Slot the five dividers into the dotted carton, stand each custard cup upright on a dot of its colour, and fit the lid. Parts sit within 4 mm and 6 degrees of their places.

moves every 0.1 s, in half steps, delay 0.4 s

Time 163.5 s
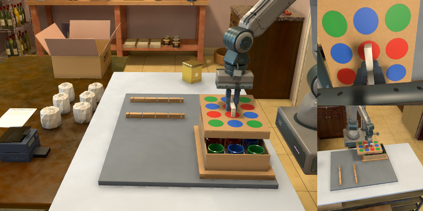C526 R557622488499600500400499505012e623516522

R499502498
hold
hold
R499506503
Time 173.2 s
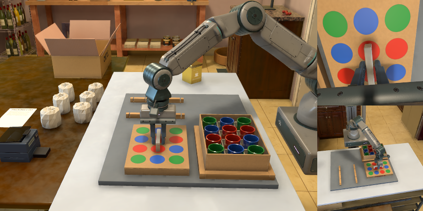C526 R497645482500600500400500504020e569553520

R601476471499534498500
R608492468499532498500
R612500466499532498500
R612500466499530498500
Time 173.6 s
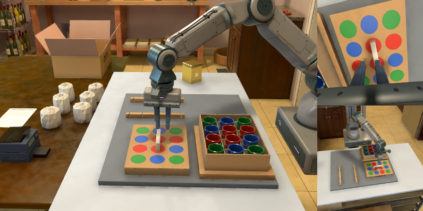C526 R503630480500600500402500518020e575545519

R612498466498530496500
R612500468498532496500
R611500469499532498500
R610500467499530498500
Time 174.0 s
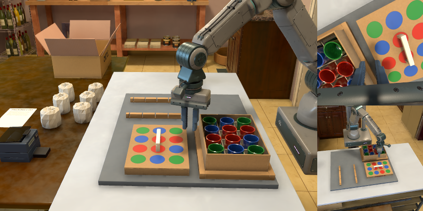C526 R525628473501600499408501540020e589532517

R605506467499530498500
R596514471499528498500
R573518478499520498500
R547516487499512498500
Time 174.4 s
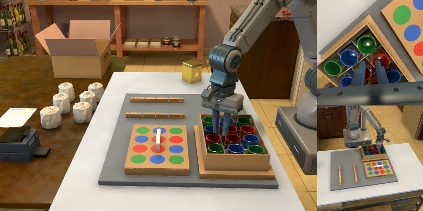C526 R548628466501600498419502559020e604523514

R519510494499506498500
R506502498
hold
hold
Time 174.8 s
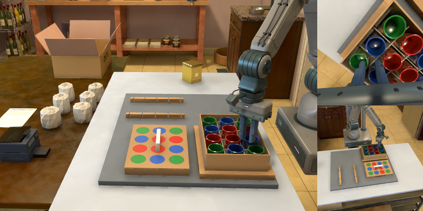C526 R566631460502600497431504572020e614519511

R498510501500500500497
R498522501
R500532500
R500534500
R500530500
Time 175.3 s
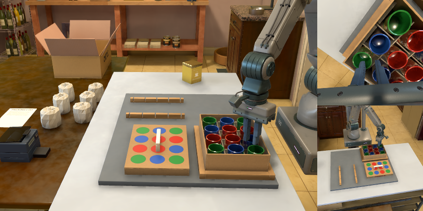C526 R567631460502600496432504573020e615519511

R500520500
R500510500
R500504500
hold
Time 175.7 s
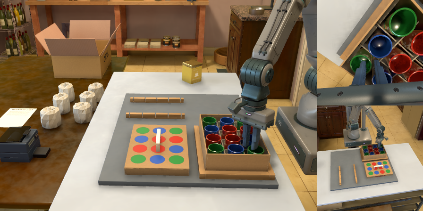C526 R567637460502600496432504573017e611521510

hold
R500500500500500500497
hold
R500500500500500500497
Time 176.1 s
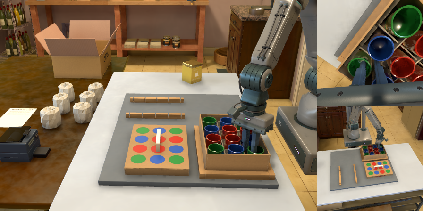C526 R566640460502600496432504573017e609521509

hold
R501498502500500500497
hold
R500500500500500500497
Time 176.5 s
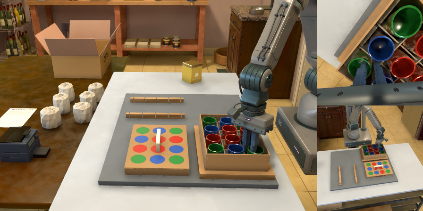C526 R566640460502600496432504573011e609522509

hold
hold
hold
R500500500
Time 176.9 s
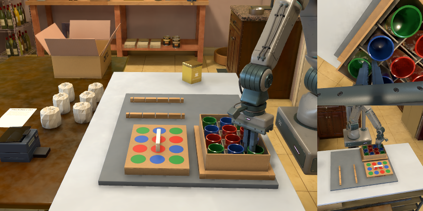C526 R566640460502600496432504573007e609521509

R501498502500500500507
R500496504
R500498506
R500502506
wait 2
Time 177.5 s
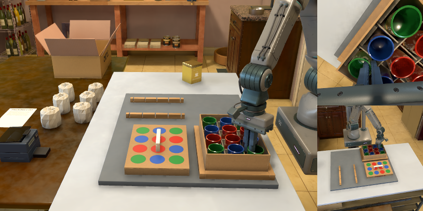C526 R567640460502600497432504573005e610521509

hold
R500500500500500500512
hold
hold
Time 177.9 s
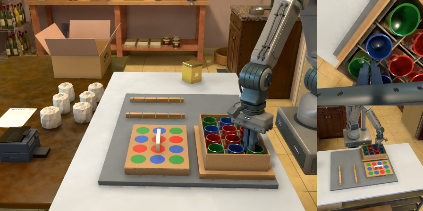C526 R567640461502600497432504573005e610521510

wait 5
R500494500
R500484500
R500470500
R501458502
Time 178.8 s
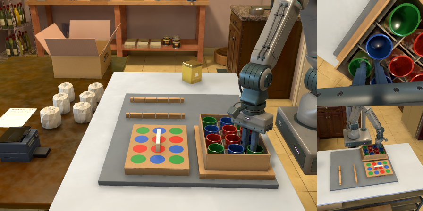C526 R566640461502600497432504573017e610521510

R500458500
R500468500
R500482500
R498492501
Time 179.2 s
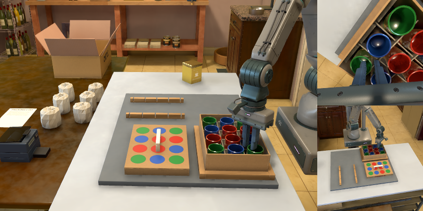C526 R567634461502600496432504573017e613520511

hold
hold
hold
R485500506500494500500
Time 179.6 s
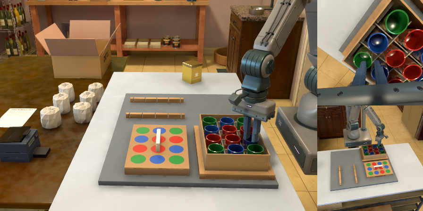C526 R567630461502600496432504573017e616518512

R463498511500488500500
R432498520500480500500e455514512
R411498526501472502500
R400498531501468502500
R396498530501466502500
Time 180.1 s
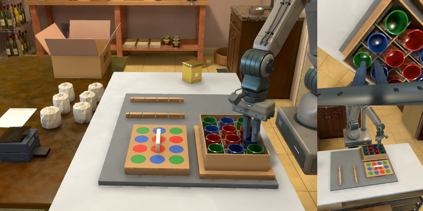C526 R565630462502600497430504571017e614519512

R396498530501466502500
R394498531501466502500
R396496530501466502500
R395496529502466504500
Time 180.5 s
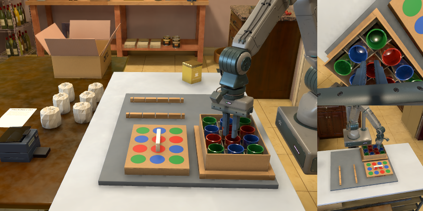C526 R549629466502600497419503559017e605522515

R395498529502466504500
R396500530501468502500
R401506528501468502500
R412514524499470503500
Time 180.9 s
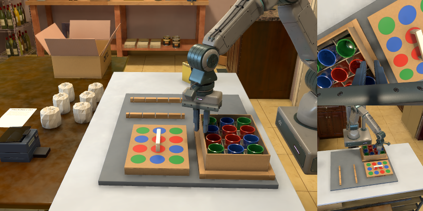C526 R526628474502600499406502535017e589532518

R436516518499478503500
R460514512501486502500
R483508505
R494502500501498502500
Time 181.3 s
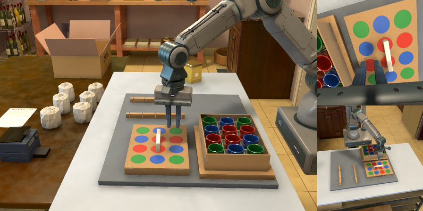C526 R505629480501600500401501512017e576543520

R500500500
hold
R500502500500500500517
R500516500
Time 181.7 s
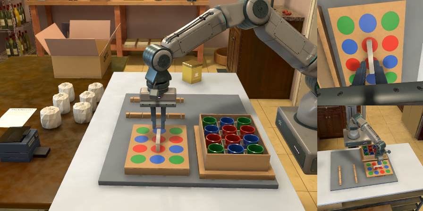C526 R497632482500600500400500503017e573548520

R500534500
R500556500
R498564501
R501556502
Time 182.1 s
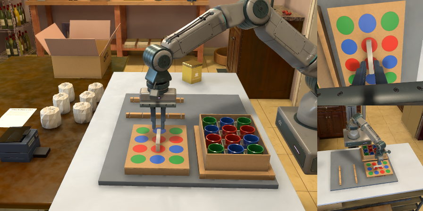C526 R497632482500600500400500503034e573548520

R501538502
R500518500
hold
hold
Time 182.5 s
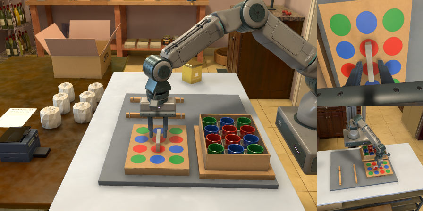C526 R497641482500600500400500503034e570551520

hold
R500498500500500500497
hold
R500500500500500500497
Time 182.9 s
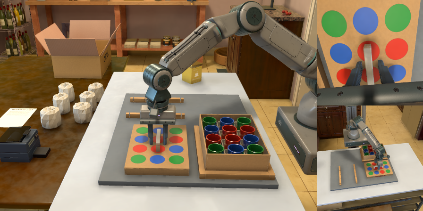C526 R497647482500600500400500503034e569553520

hold
R502500499500500500497
hold
R500500500500500500497
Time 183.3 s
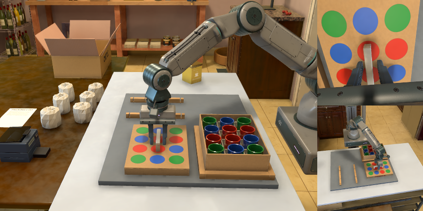C526 R497646482500600500400500503031e569553520

hold
R501500502500500500497
hold
R500498500500500500497
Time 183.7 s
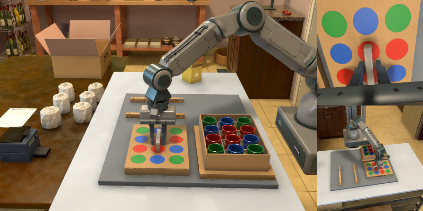C526 R497646482500600500400500503022e569553520

hold
R500500500500500500497
hold
R500500500500500500497
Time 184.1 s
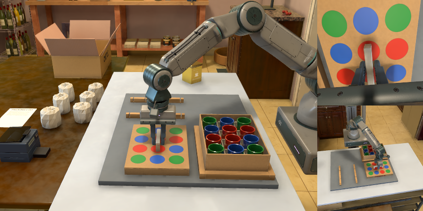C526 R497646482500600500400500503019e569553520

R500500500
R500498500
R500484500
R500464500500500500497
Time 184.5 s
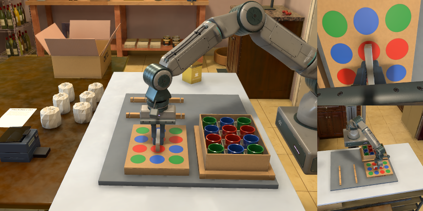C526 R497646482500600500400500503013e569553520

R500432500
R502410499
R513400499
R529408501
R560438499
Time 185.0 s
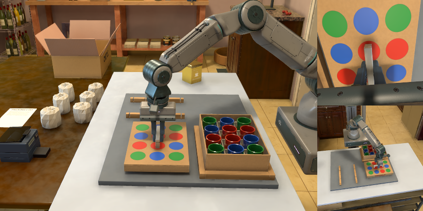C526 R497640482500600500400500503012e571550520

R591474499
R608496498e571438520
R610498498
R608500498
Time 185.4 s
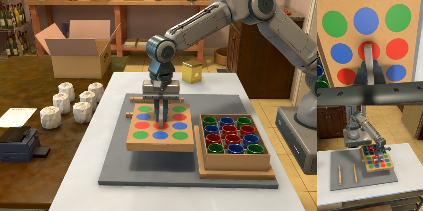C526 R503622482499600500400499503012e579541521

R608500498
R610500498
R608500498
R601506499
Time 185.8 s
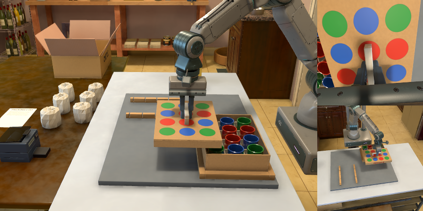C526 R525622481499600500400499503012e594528523

R590514497
R565518499
R539518499
R515512500
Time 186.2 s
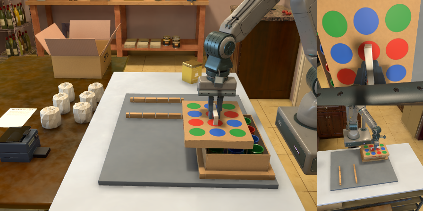C526 R547622480499600500400499503012e611520523

hold
hold
hold
R500504500
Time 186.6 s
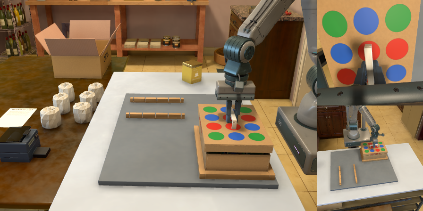C526 R556625480499600500400499503012e616518522

R500510500
R500516500
R500518500
R500524500
R500530500
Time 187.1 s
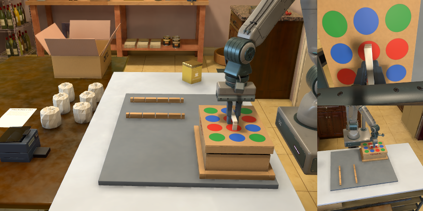C526 R556626480500600500400500503012e616518522

R500530500
R500524500
R500510500
R500502500
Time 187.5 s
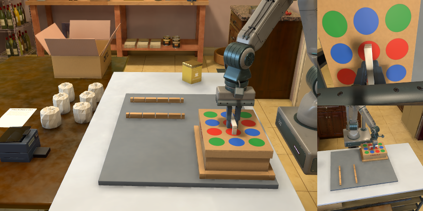C526 R556631480500600500400500503012e613519522

hold
hold
hold
hold
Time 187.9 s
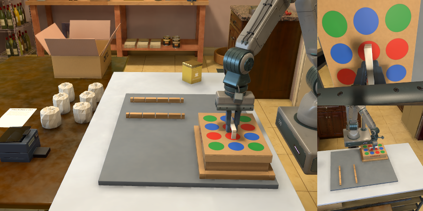C526 R556634480500600500400500503012e611520521

R500502500498500501538
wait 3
R500488500
R500470500
R503444503
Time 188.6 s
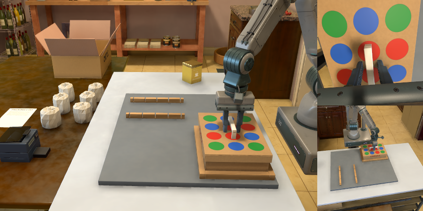C526 R556634480499600499400499503046e611520522

R509416505
R516400508502500499500
R524400512
R524418512
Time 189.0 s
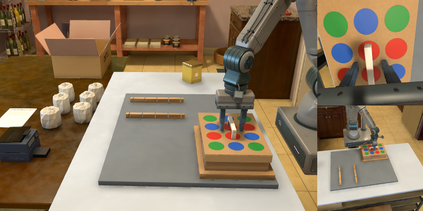C526 R556631480499600499400499503050e612519522

R518442508
R510468504
R503488503
hold
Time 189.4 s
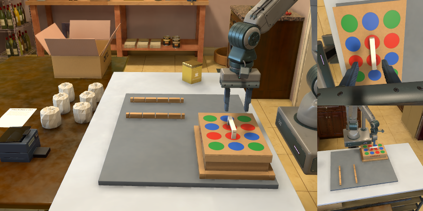C526 R559613481499600500400499503050e627515521

hold
hold
hold
hold
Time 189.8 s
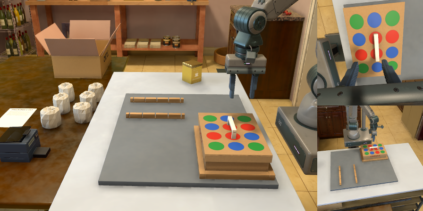C526 R562605482500600500400500503050e635513520

hold
hold
hold
hold
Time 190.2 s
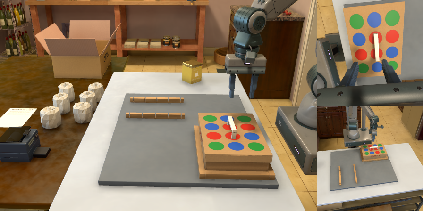C526 R562605482500600500400500503050e635513520

hold
hold
hold
hold
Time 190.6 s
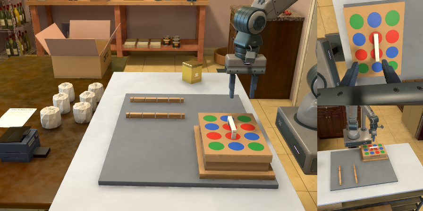C526 R562605482500600500400500503050e635513520

done
